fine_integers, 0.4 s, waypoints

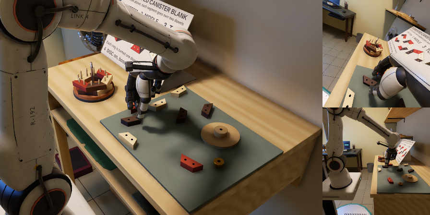R 445 218 62, -17 4 -99, 26 97 -1, 35, tips 21 39 177, 34 95 178, 9 94 178, -14 57 94, -31 56 85. Base. Camera -11 -499 661, 50 65 -57, 80 -60 2
44467,21811,6208,-3835,-29460,-243,3450,2137,3859,17682,3387,9464,17815,857,9414,17822,-1402,5691,9393,-3051,5552,8454,0,0,0

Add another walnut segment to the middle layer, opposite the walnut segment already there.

44411,21882,4052,-3878,-29452,-240,3045,2136,4159,17682,3387,9164,17815,857,9114,17822,-1404,5691,9398,-3028,5563,8458,-2,11,-1
